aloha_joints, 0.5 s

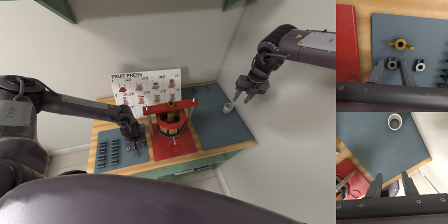R joints 115 29 -131 75 -68 28 -42, 588 -251 269, 0 0 -100, -8 -100 0, 40. L joints 80 51 -125 109 -50 -19 -13, 352 231 25, 0 0 -100, -40 92 0, 34. Torso joints 830. Base. Head 11 54. Camera 128 15 731, 57 11 -82, 19 -98 0
[1.395, 0.883, -2.177, 1.900, -0.880, -0.328, -0.226, 0.31, 2.004, 0.512, -2.286, 1.308, -1.182, 0.485, -0.731, 0.36, 0.830, 0.000, 0.000, 0.000, 0.196, 0.950]

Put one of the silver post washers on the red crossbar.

[1.396, 0.883, -2.177, 1.899, -0.881, -0.327, -0.226, 0.09, 2.003, 0.512, -2.286, 1.307, -1.182, 0.485, -0.731, 0.36, 0.830, 0.000, 0.000, 0.000, 0.196, 0.950]
